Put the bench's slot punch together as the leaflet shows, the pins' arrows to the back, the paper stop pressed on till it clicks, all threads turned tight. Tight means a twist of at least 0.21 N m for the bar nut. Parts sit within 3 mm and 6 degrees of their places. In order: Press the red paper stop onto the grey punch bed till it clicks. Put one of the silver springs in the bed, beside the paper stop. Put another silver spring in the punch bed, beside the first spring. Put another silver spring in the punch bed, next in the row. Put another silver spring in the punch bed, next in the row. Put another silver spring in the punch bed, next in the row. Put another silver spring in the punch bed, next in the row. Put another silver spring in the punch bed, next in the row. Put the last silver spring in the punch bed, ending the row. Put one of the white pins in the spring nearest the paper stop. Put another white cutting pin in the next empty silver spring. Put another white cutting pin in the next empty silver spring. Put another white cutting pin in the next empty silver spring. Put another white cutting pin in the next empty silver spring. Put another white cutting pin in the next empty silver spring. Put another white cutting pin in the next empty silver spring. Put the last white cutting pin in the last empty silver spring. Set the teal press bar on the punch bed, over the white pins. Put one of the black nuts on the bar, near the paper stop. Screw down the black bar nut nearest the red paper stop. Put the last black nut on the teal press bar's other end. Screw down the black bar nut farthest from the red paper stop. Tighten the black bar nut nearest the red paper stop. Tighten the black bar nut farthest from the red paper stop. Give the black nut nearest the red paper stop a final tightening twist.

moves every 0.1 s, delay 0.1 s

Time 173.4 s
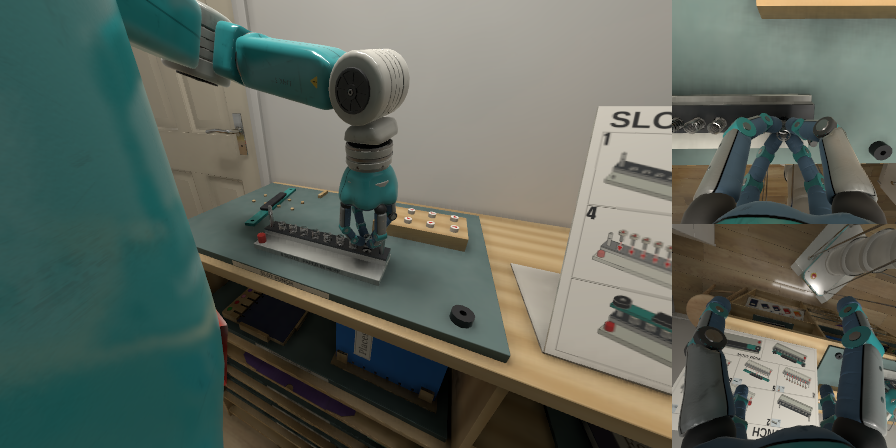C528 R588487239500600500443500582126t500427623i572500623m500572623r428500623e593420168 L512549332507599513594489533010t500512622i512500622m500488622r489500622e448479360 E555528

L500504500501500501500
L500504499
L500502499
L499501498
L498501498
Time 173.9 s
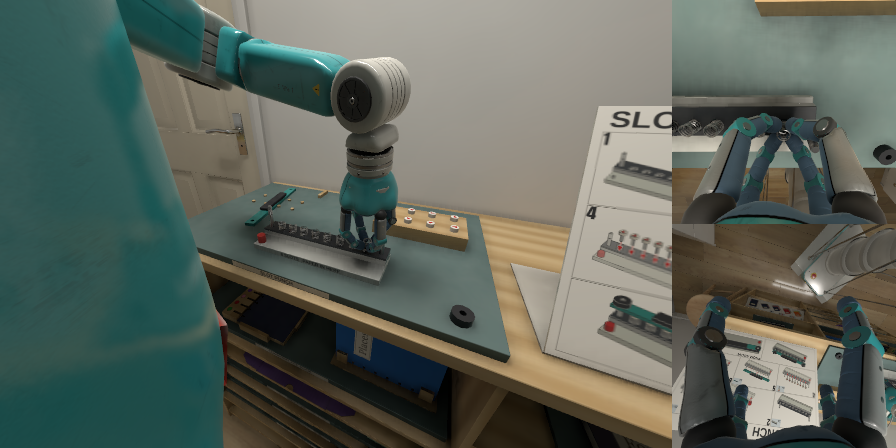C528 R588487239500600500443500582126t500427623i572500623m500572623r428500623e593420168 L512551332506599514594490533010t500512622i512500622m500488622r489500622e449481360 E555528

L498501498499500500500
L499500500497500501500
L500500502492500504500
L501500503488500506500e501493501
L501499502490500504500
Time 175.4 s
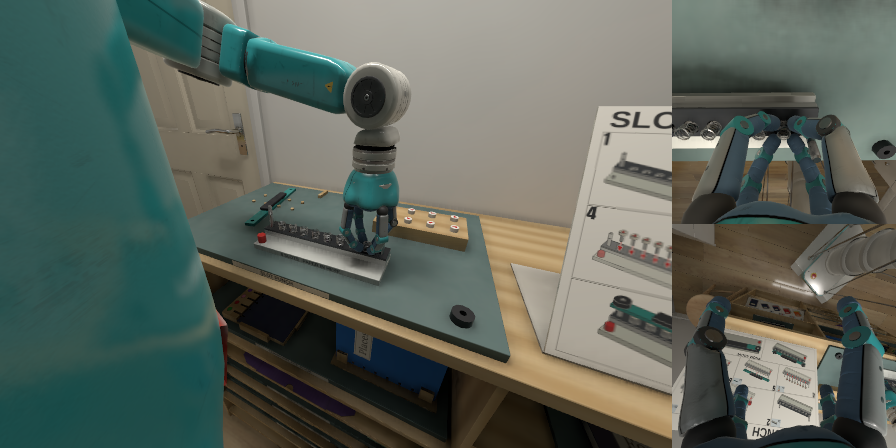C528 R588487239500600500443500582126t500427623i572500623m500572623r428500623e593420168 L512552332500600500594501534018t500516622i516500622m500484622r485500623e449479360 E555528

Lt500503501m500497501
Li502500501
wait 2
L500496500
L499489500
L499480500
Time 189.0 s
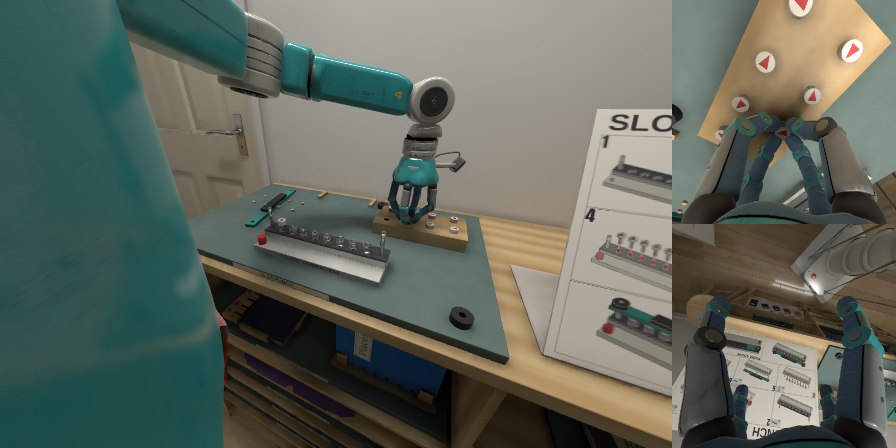C528 R588488239500600500443500582126t500427623i572500623m500572623r428500623e593420169 L537550359499600499582500443011t500512623i514500623m500487622r489500623e467483358 E555528

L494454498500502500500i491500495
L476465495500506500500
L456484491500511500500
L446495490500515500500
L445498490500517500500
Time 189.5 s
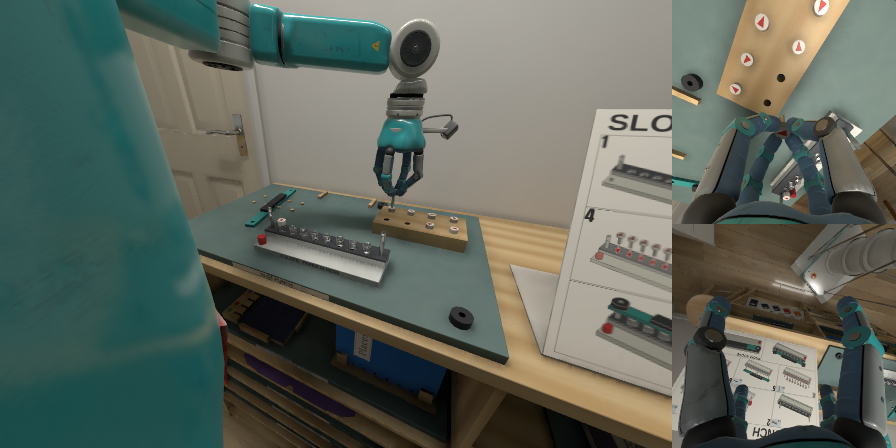C528 R588488239500600500443500582126t500427623i572500623m500572623r428500623e593420169 L522537356499600500572500431011t500512622i514500622m500487622r489500622e451473360 E555528

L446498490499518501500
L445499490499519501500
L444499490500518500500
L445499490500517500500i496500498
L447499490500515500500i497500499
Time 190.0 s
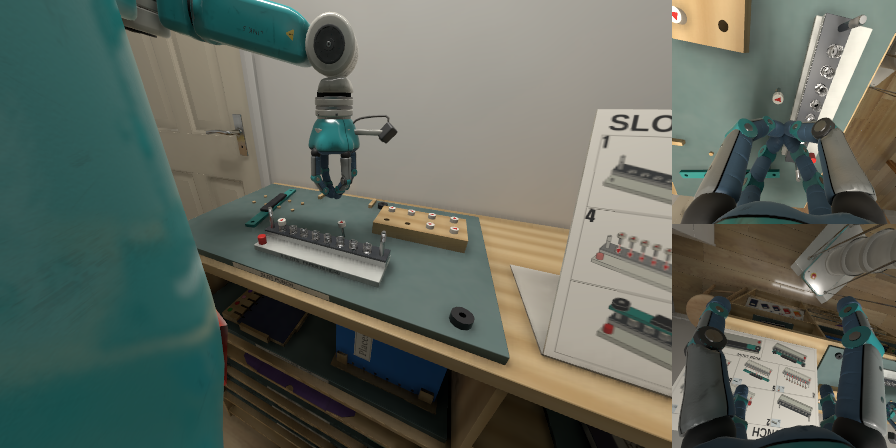C528 R588488239500600500443500582126t500427623i572500623m500572623r428500623e593420169 L492537351499600500546500411003t500508621i508500620m500492620r494500620e424461354 E555528

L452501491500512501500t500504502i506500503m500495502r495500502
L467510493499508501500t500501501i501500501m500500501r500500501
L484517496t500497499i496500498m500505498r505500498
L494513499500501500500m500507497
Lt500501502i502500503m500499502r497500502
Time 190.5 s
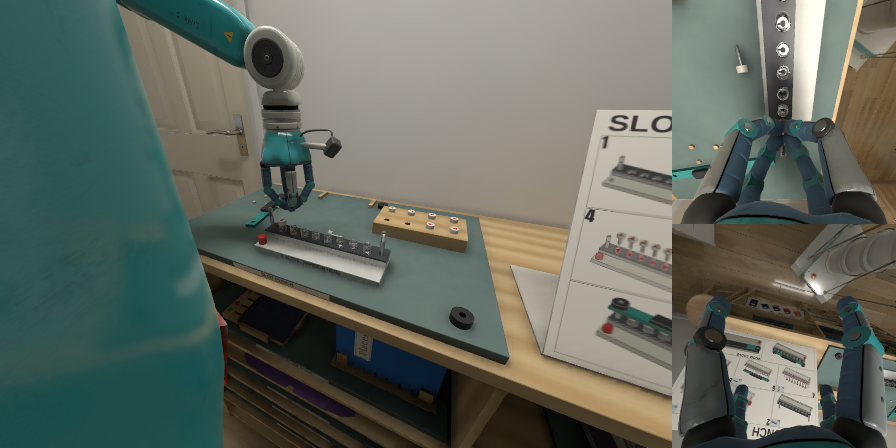C528 R588488239500600500443500582126t500427623i572500623m500572623r428500623e593420169 L478541348499600499534500406004t500509621i508500620m500492621r493500621e414454348 E555528

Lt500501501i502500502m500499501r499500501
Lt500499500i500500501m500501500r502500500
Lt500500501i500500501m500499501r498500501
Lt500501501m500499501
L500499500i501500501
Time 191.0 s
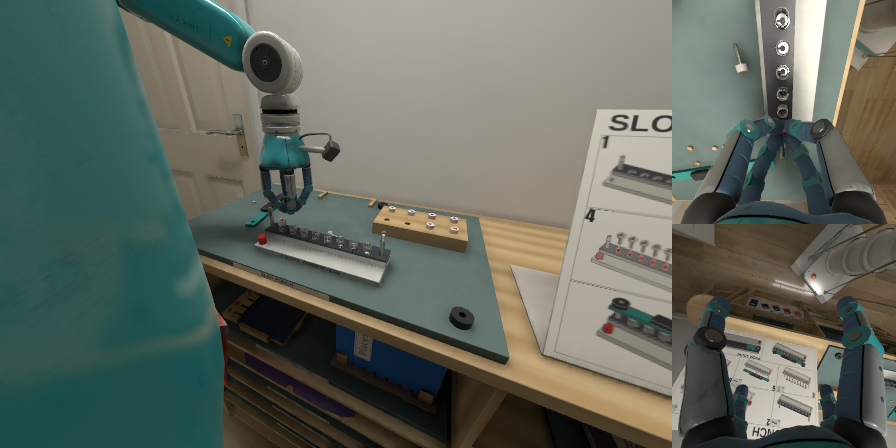C528 R588488239500600500443500582126t500427623i572500623m500572623r428500623e593420169 L478542348499600500534500406007t500510623i510500623m500490623r491500623e414454348 E555528

hold
L500499500500498500500t500504500i504500500m500496500r495500500
L506499503498485500500t500509500i510500500m500491500r490500500
L513498505497470500500i509500500
L516499506496462500500
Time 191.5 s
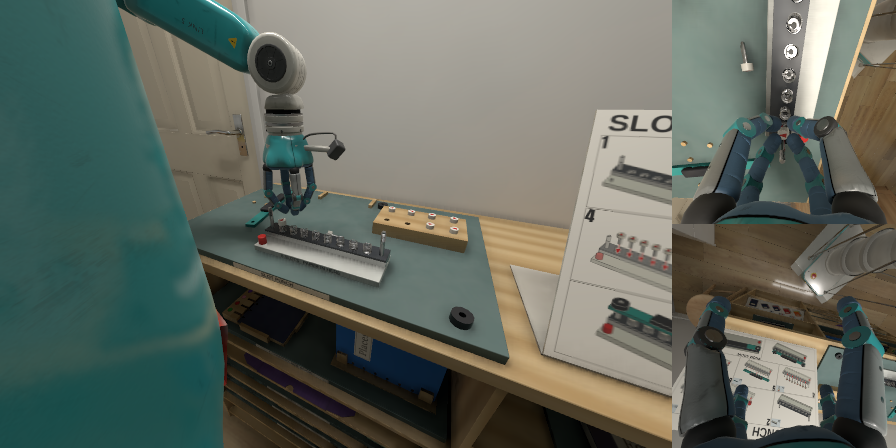C528 R588488239500600500443500582126t500427623i572500623m500572623r428500623e593420169 L480542349499600497554498416020t500517623i517500623m500484623r483500623e416456349 E555528

L514499506496460500500
L512499506496459501500
L511499505496459501500
L512499505496459502500
L512500505495459503500
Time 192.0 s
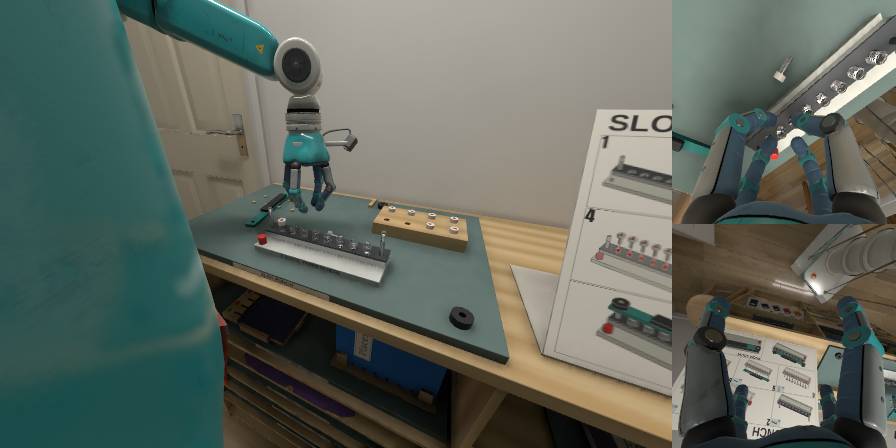C528 R588488239500600500443500582126t500427623i572500623m500572623r428500623e593420169 L488542352501600490597496476025t500519623i520500623m500481623r480500623e420461352 E555528

L512501505495459503500
L512502506495459503500
L513506506495460504500
L513512506496465504500e513510506
L509519503498478503500e511511505
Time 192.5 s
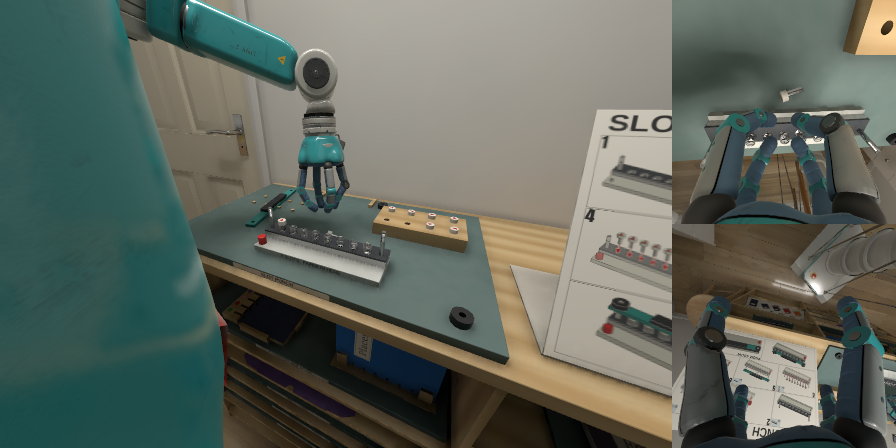C528 R588487239500600500443500582126t500427623i572500623m500572623r428500623e593420169 L495545355504598483588505547025t500519623i520500623m500481623r480500623e426466355 E555528

L504522501
L500515500
hold
L499499500500500500500
hold
L500500499
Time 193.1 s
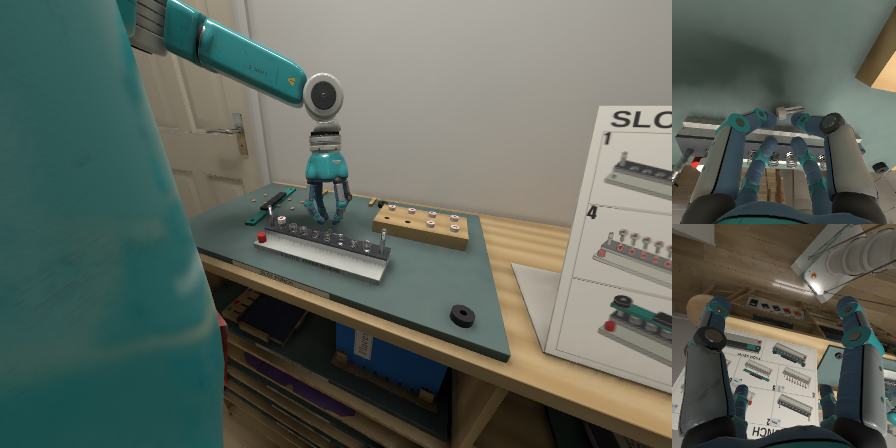C528 R588486239500600500443500582126t500427623i572500623m500572623r428500623e593420168 L496551356504598483585506553025t500519623i520500623m500481623r480500623e428469356 E555528

L500508499500499501500
L499516500500497501500
L499518500
L499516500
L500509499
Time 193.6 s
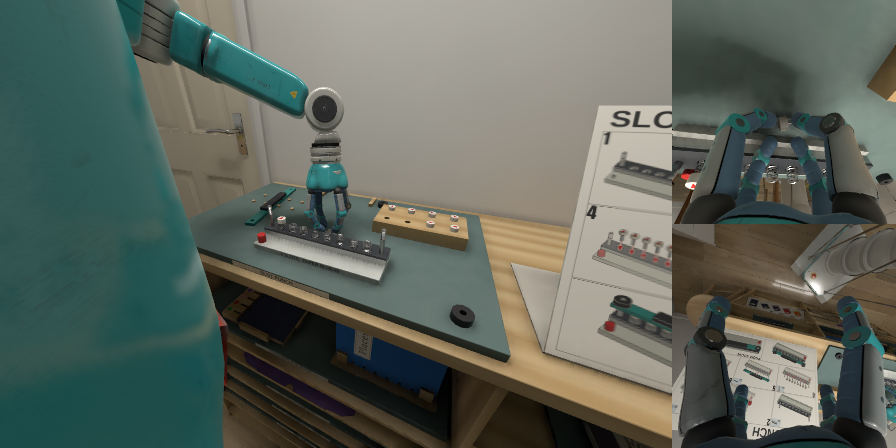C528 R588487239500600500443500582126t500427623i572500623m500572623r428500623e593420168 L496558356503598483583507555025t500519623i520500623m500481623r480500623e430473357 E555528

hold
hold
Lm500499500
Lt500495499i497500500m500503500r504500500
Lt500494499i490500500m500510500r511500500
Lt500495500r510500500
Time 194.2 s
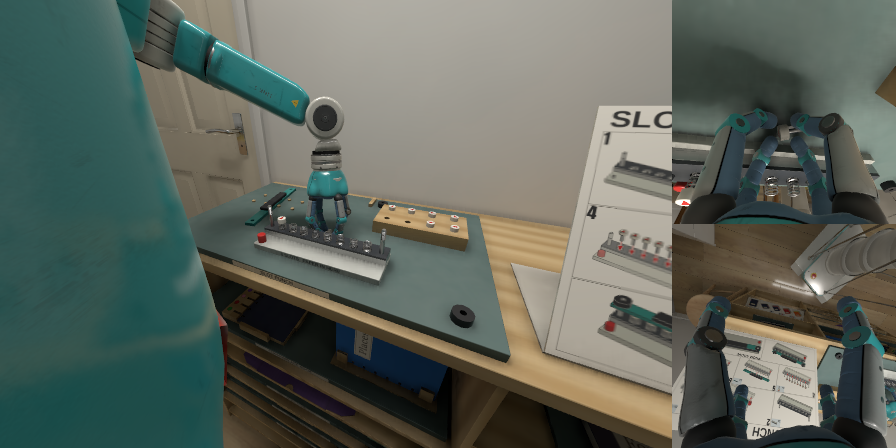C528 R588487239500600500443500582126t500427623i572500623m500572623r428500623e593420169 L496559356503599483583507555019t500516623i516500623m500484623r483500623e430474357 E555528

Lt500496500i496500500m500505500r505500500
Lt500501500m500502499r502500499
Lt500497498i495500497m500506496r507500496
L499497500
L499486500m500506497r506500497
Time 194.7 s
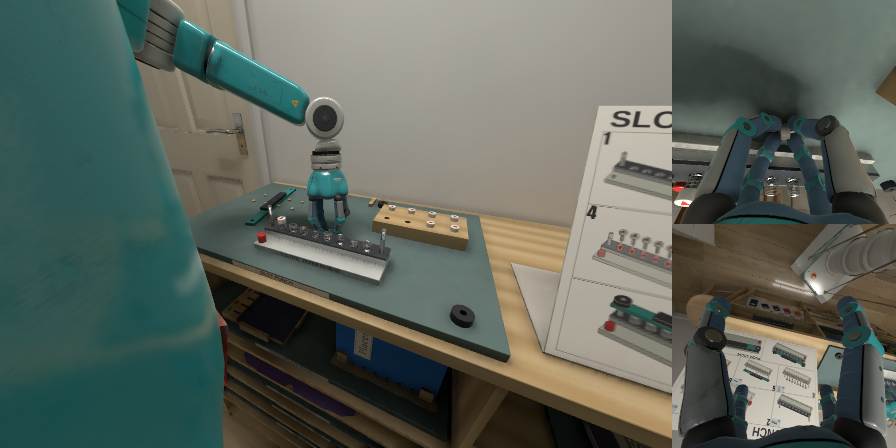C528 R588487239500600500443500582126t500427623i572500623m500572623r428500623e593420168 L496559355503598483583507555013t500514623i513500623m500487623r487500623e430473357 E555528

L500473500m500505498
L500463500
L500459500
L502460500500501500500
L507463501502504500500
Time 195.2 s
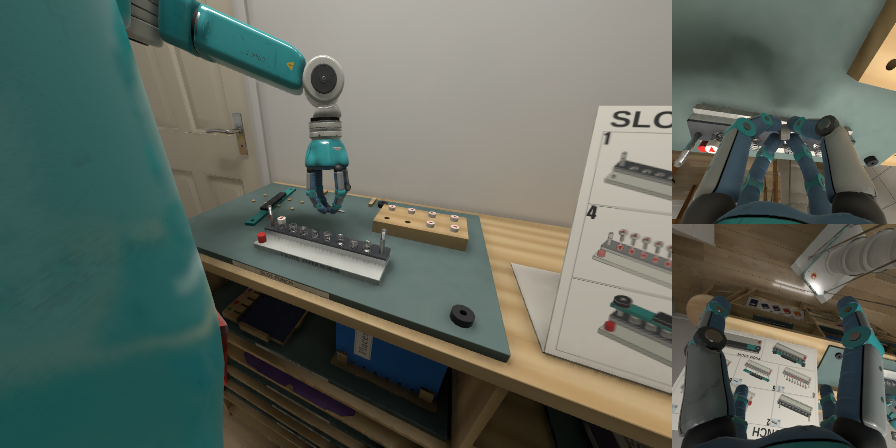C528 R588487239500600500443500582126t500427623i572500623m500572623r428500623e593420169 L496541356503599483583507555013t500514623i513500623m500487623r487500623e427465356 E555528

L513472503508512501500
L517483505513519501500
L518492505515522501500
L517496504515522502500
L516498503516522503500
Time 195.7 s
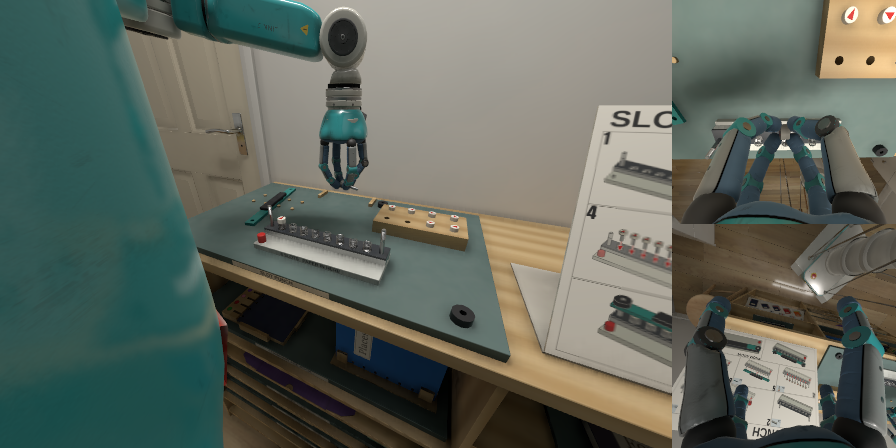C528 R588487239500600500443500582126t500427623i572500623m500572623r428500623e593420168 L504533359499600504597500526013t500514623i513500623m500487623r487500623e434466358 E555528

L515499504516522504500
L514500504516522505500
L513499503516521506500e520505504
L513499503517520507500e522503502
L514500503517520508500
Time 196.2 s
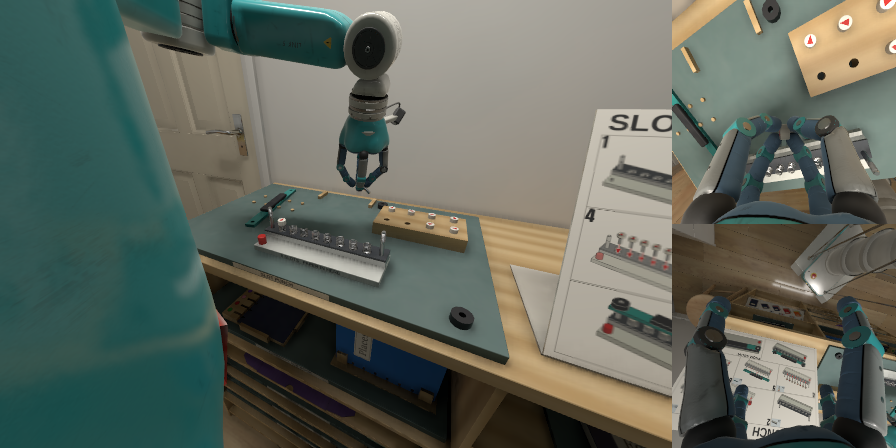C528 R588488239500600500443500582126t500427623i572500623m500572623r428500623e593420169 L512535362497594534599508487013t500514623i513500623m500487623r487500623e445470360 E555528

L514501503517520509500
L514499503517519509500
L513500503517518510500
L514500503517518511500
L516502504518517511500
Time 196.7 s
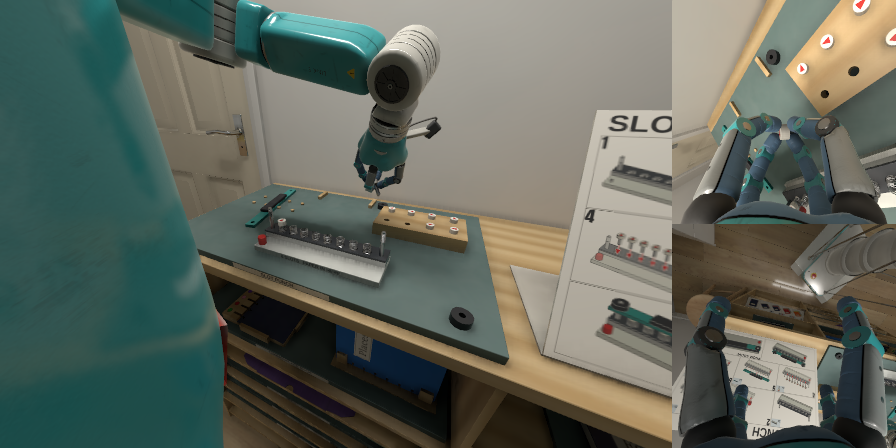C528 R588488239500600500443500582126t500427623i572500623m500572623r428500623e593420169 L520535364499578562585534459013t500514623i513500623m500487623r487500623e458474360 E555528

L516506505518515511500
L515516504515513510500
L512523503511510508500
L507525502507505505500
L502521501
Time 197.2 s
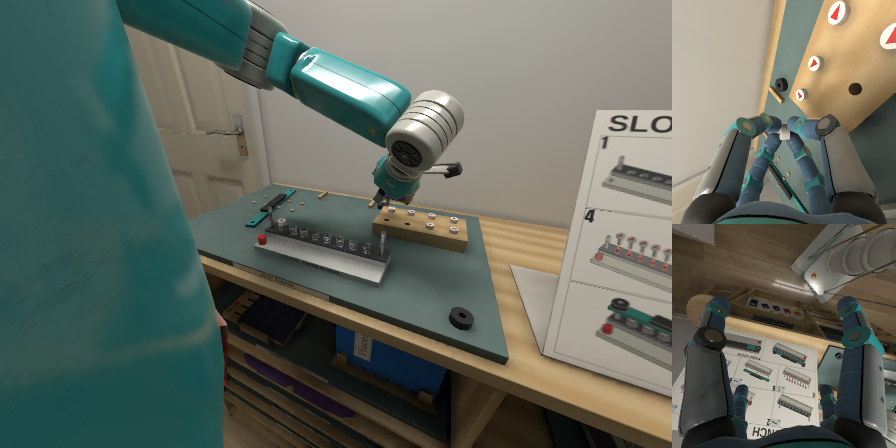C528 R588488239500600500443500582126t500427623i572500623m500572623r428500623e593420169 L528544367502561579568557454013t500514623i513500623m500487623r487500623e469482358 E555528

L499513500
hold
hold
hold
L500501498e503498500
L500503497i495501498m501505498r505501498e504497500
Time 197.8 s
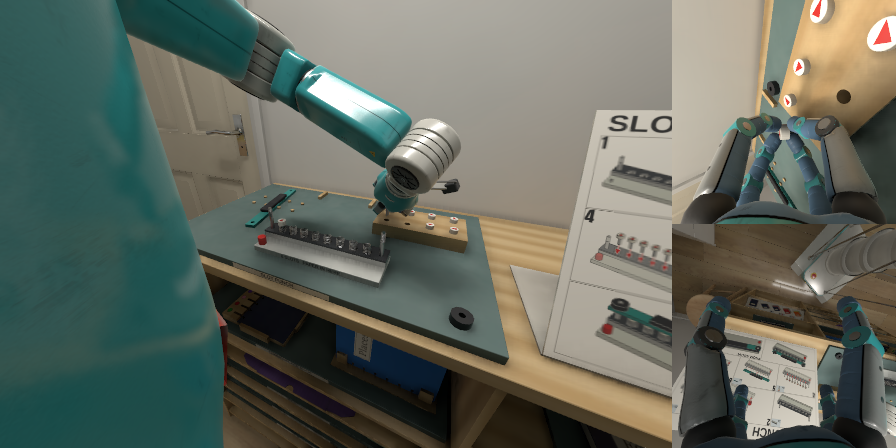C528 R588488239500600500443500582126t500427623i572500623m500572623r428500623e593420169 L528548367502561579568557454013t500514623i513500623m500487623r487500623e470483358 E555528

L500504497e506497499
L499504499e505497499
L499504498
L499504497
L499504496
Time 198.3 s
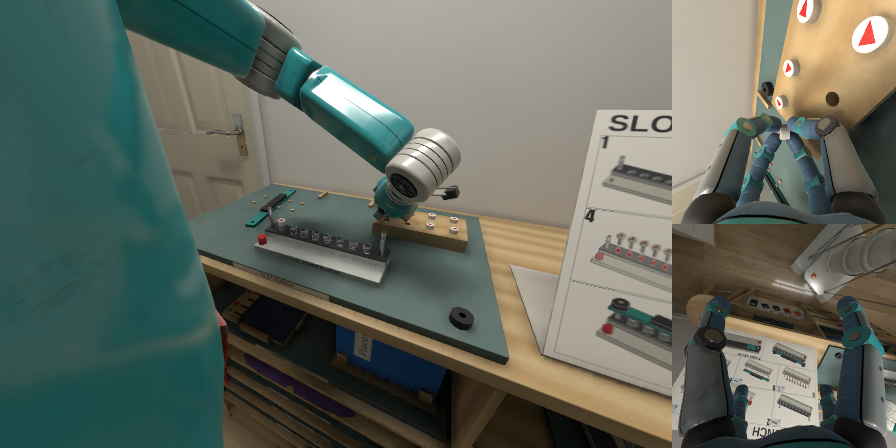C528 R588488239500600500443500582126t500427623i572500623m500572623r428500623e593420169 L528551366502561579568557454013t500514623i513500623m500487623r487500623e472483357 E555528

L499504496
L499503496
L499502497
hold
hold
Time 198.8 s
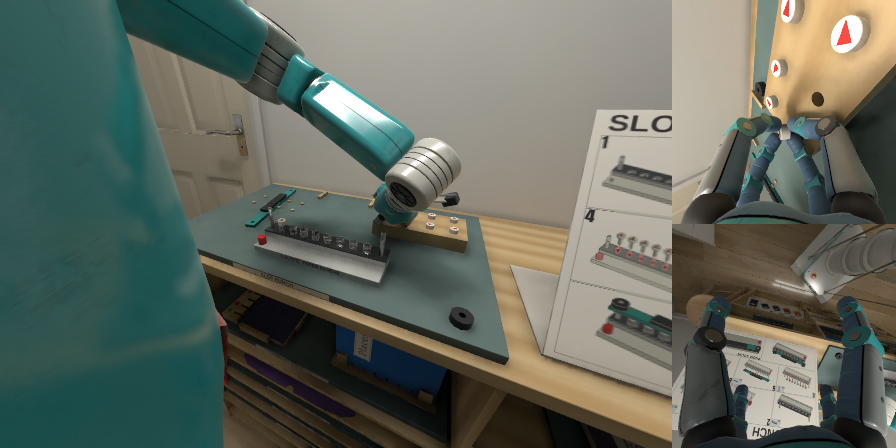C528 R588488239500600500443500582126t500427623i572500623m500572623r428500623e593420169 L527553365502561579568557454013t500514623i513500623m500487623r487500623e473485357 E555528

hold
Lt500498499i497500499m500503499r502500499
Lt500501500i499500500m500501500r499500500
Lt500502500i502500500m500498500r498500500
Lt500503500i503500500m500497500r497500500
Lt500504500i504500500m500496500r495500500
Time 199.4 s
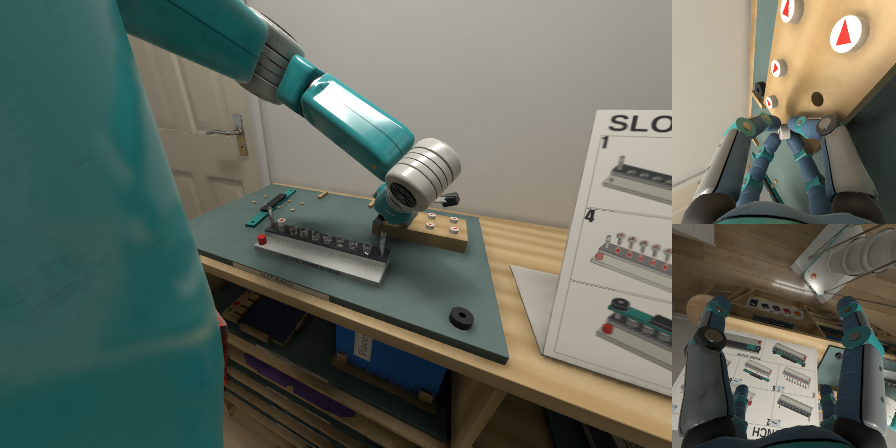C528 R588488239500600500443500582126t500427623i572500623m500572623r428500623e593420169 L528553364502561579568557454016t500515622i515500623m500485624r487500623e473485357 E555528

Lt500507500i506500499m500493499r492500500
Lt500508501i505500500m500495500r490500501
Lt500508502r490500501
Lt500508502r490500501
Lr490500502
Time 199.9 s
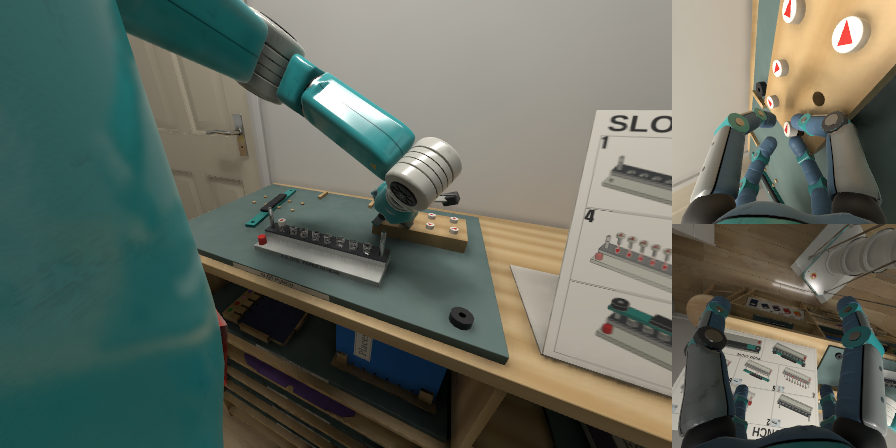C528 R588488239500600500443500582126t500427623i572500623m500572623r428500623e593420169 L528552365502561579568557454026t500519622i520500623m500480623r483500621e473485357 E555528

Lt500508503r490500502
Lt500504502r493500502
Lt500499500i494500497m500506497r501500499
Lt500494498i488500495m500512494r509500497
L499496496t500491496i484500492m500516492r513500494
L499486490i488500495e506488500
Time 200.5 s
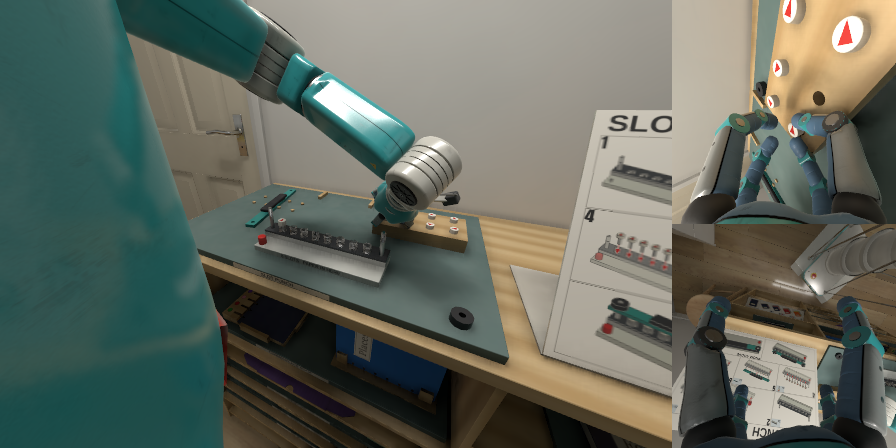C528 R588488239500600500443500582126t500427623i572500623m500572623r428500623e593420169 L527553364502561579568557454017t500517621i513500620m500487620r485500620e473484357 E555528

L499480489497499499500t500498500i498500500m500502500r504500499e505480501
L499483494491498499500t500508504i513500506m500487506r488500506
L499489499486497499500
L499493502484496499500
L500494503483496499500
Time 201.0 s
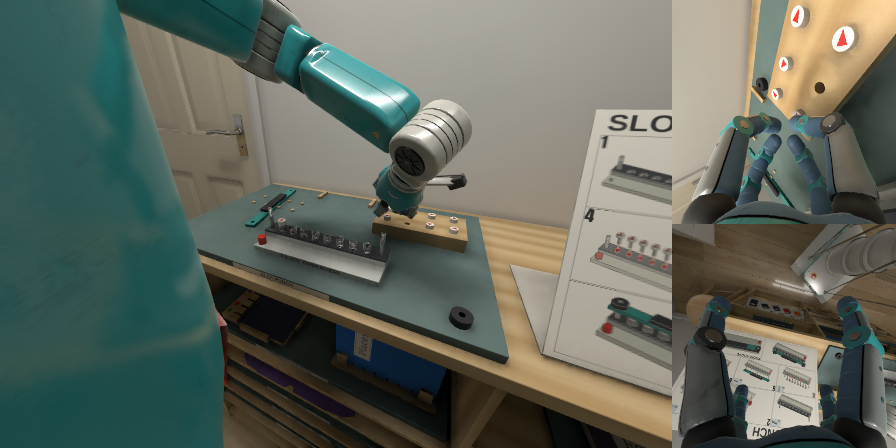C528 R588487239500600500443500582126t500427623i572500623m500572623r428500623e593420169 L527546361501572569570549448023t500519622i517500622m500483622r482500622e470476358 E555528

L500495502482496498500
L500496503483496498500
L499496504483496499500e486499502
L499497504483496499500e486499502
L499497504483496498500
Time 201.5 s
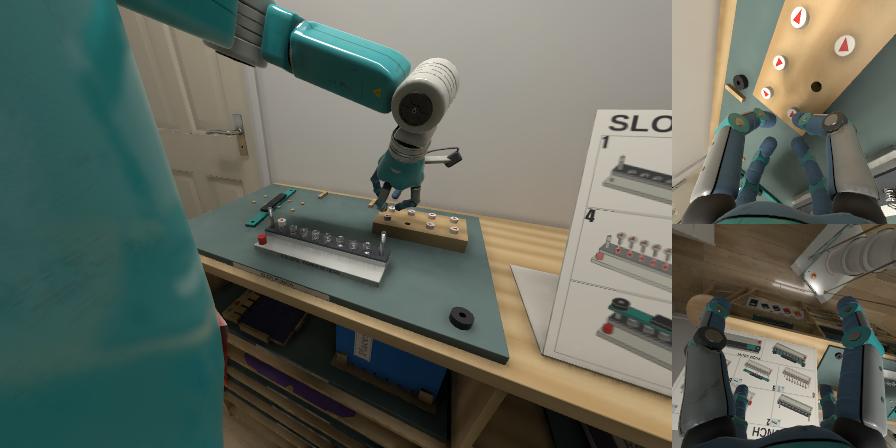C528 R588488239500600500443500582126t500427623i572500623m500572623r428500623e593420169 L527545362498590543576529442027t500521623i520500623m500480623r479500623e462473360 E555528

L500497504483496498500
L500499503483496498500
L499501503483496499500
L499501503483497499500
L500504502485497499500
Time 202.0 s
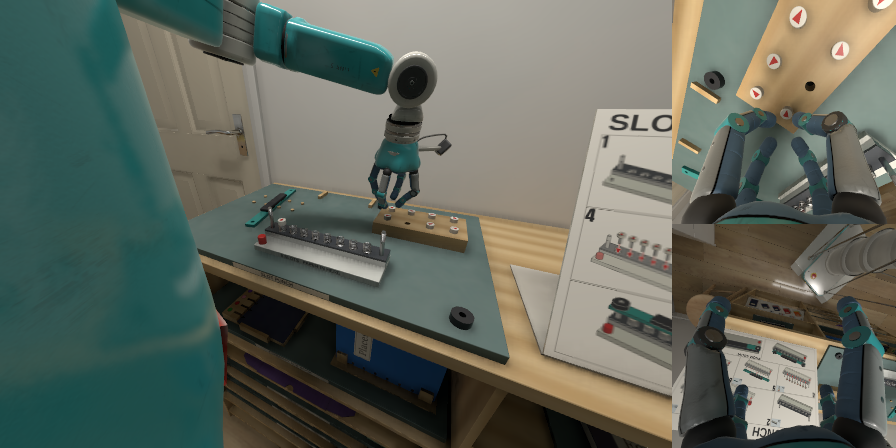C528 R588487239500600500443500582126t500427623i572500623m500572623r428500623e593420169 L527545363498599516580511441027t500521623i520500623m500480623r479500623e459472360 E555528

L500509501490498499500
L499510500494499499500
L499505500
hold
hold
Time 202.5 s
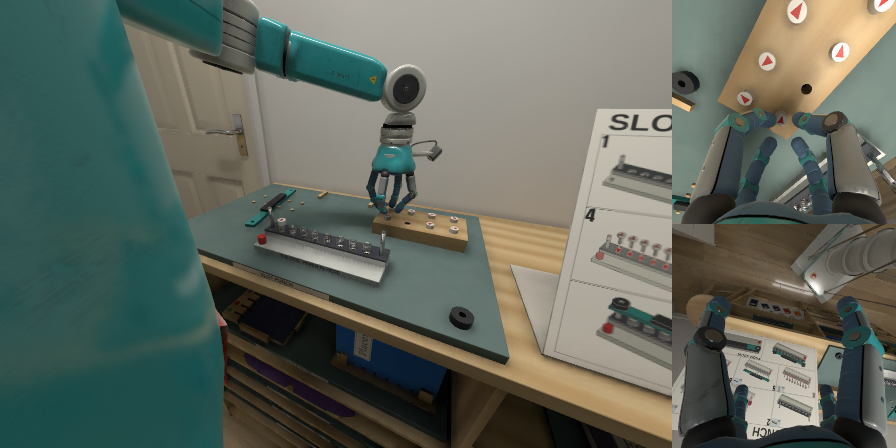C528 R588487239500600500443500582126t500427623i572500623m500572623r428500623e593420169 L527549364500600498582499443027t500521623i520500623m500480623r479500623e458475360 E555528

hold
L499488500501504500500
L499481501501509500500
L500492501501513500500
L501509501501515501500
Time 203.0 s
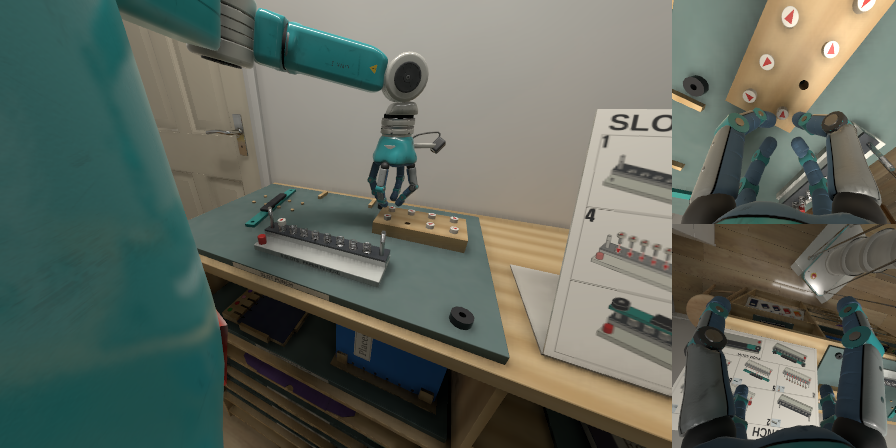C528 R588487239500600500443500582126t500427623i572500623m500572623r428500623e593420169 L528545364500600500575500434027t500521623i520500623m500480623r479500623e458474360 E555528

L500511501501510501500
L500504501500504500500
L499499500
L499498499
hold
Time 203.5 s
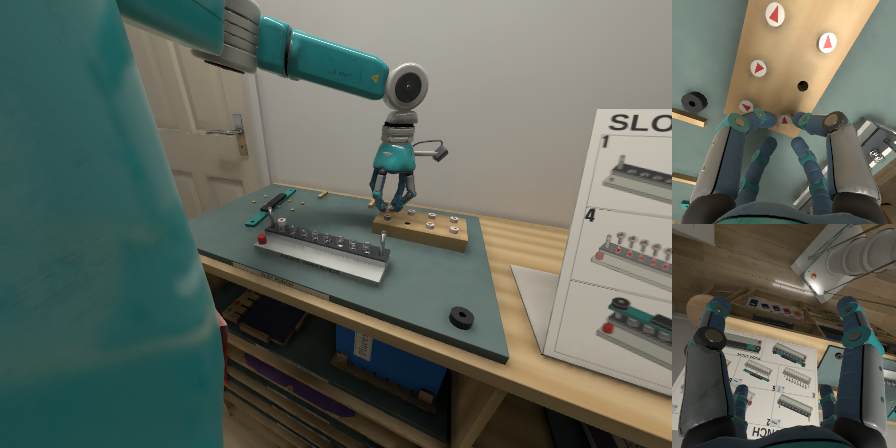C528 R588487239500600500443500582126t500427623i572500623m500572623r428500623e593420169 L528548364499600500569501427027t500521623i520500623m500480623r479500623e459475360 E555528

hold
L499506500
L499513500
L500514499
L500511499
L499506499
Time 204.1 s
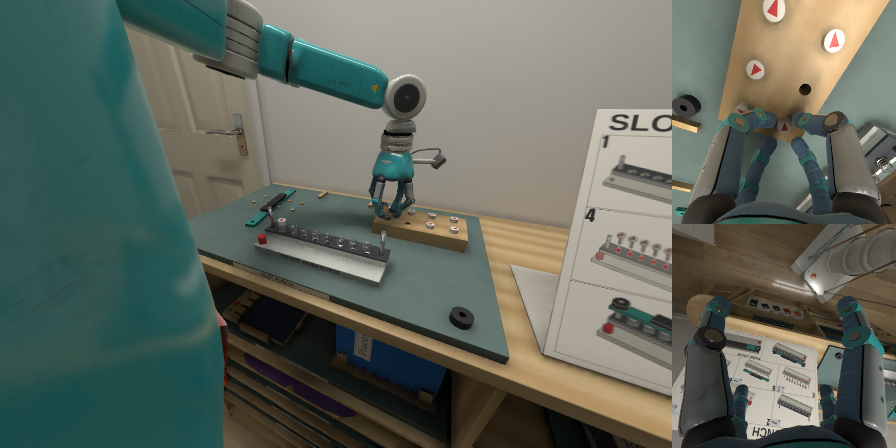C528 R588487239500600500443500582126t500427623i572500623m500572623r428500623e593420169 L528553364499600500569501427027t500521623i520500623m500480623r479500623e460478360 E555528

hold
hold
Lt500497500i496500500m500504500r504500500
Lt500490500i490500500m500510500r510500500
Lt500497499i495500498m500505498r505500498
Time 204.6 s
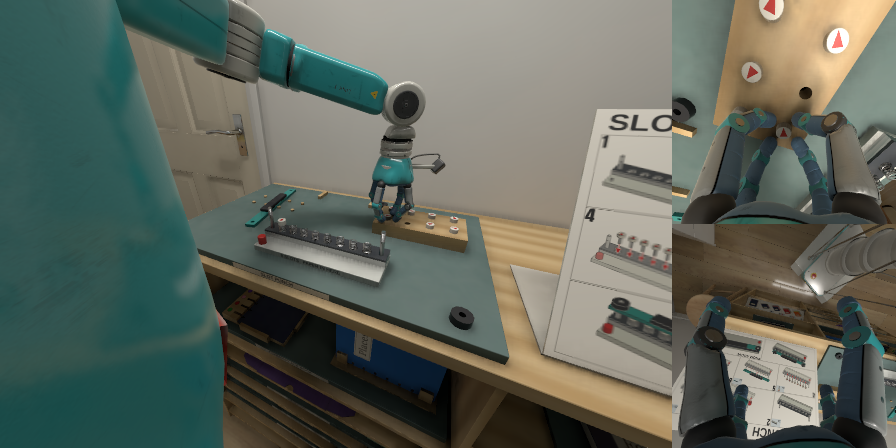C528 R588487239500600500443500582126t500427623i572500623m500572623r428500623e593420169 L528554364499600500569501427021t500517623i518500623m500483623r482500623e459478360 E555528

Lt500494497i489500495m500510495r511500495
L500500500t500494497i489500495m500510495r511500495
Lr509500497
L499497499
L499490499
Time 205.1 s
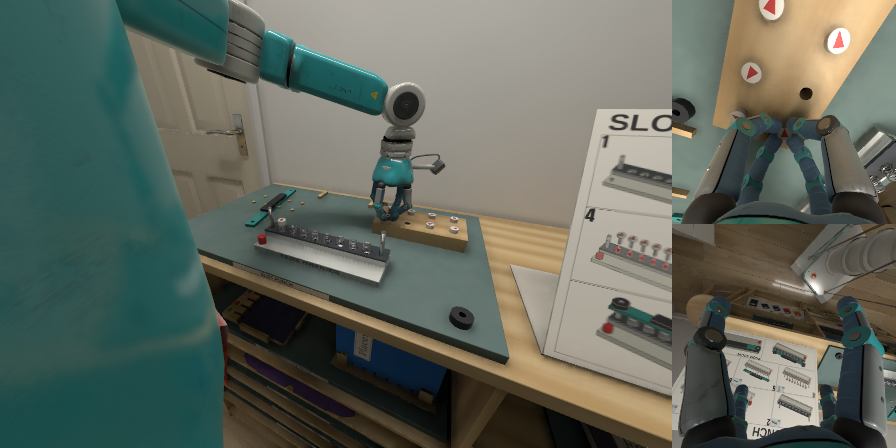C528 R588487239500600500443500582126t500427623i572500623m500572623r428500623e593420169 L528554364499600500569501427012t500513622i512500622m500488622r487500622e459478360 E555528

L500481500r509500496
L500467500
L497459498499498500500
L482465494499489500500
L466478488500480500500
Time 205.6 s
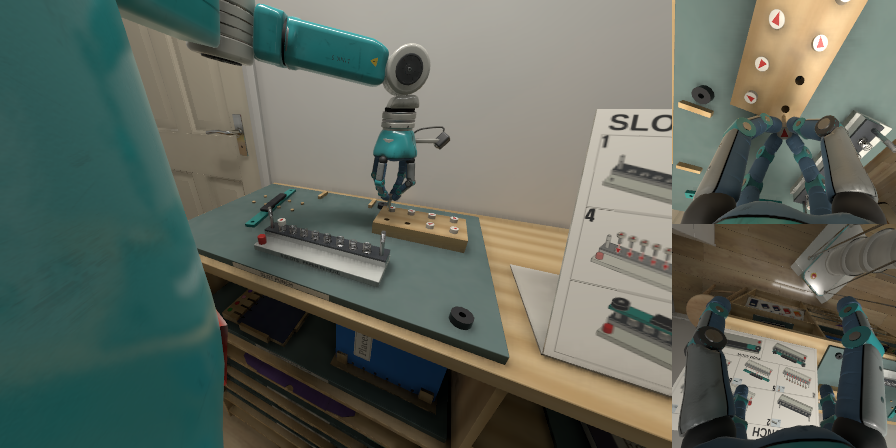C528 R588488239500600500443500582126t500427623i572500623m500572623r428500623e593420169 L525539363499600499573500432012t500513622i512500622m500488622r488500622e454471360 E555528

L456490486500473500500
L453496485500468500500
L452499484499464500500e456480491
L452499484499463500500
L452499484500463500500
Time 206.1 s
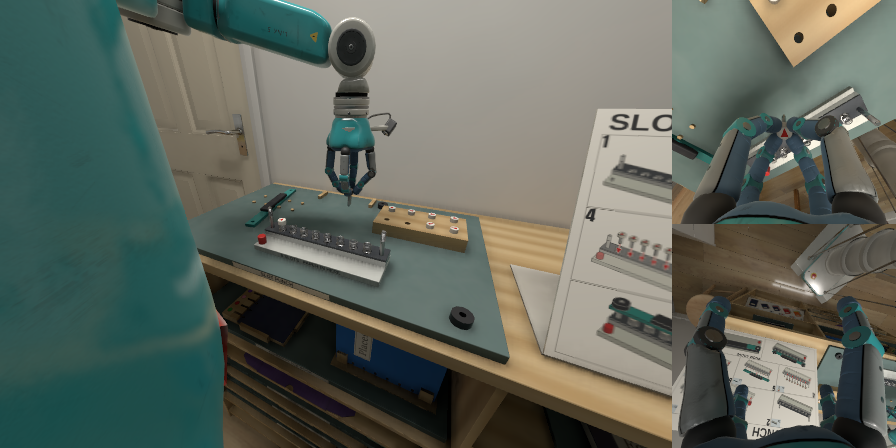C528 R588487239500600500443500582126t500427623i572500623m500572623r428500623e593420169 L500536356500600499599500485012t500513622i512500622m500488622r488500622e432461357 E555528

L451499484500465500500
L454500485499471500500
L459502486499477500500
L473510491500486500500
L487516496500494500500
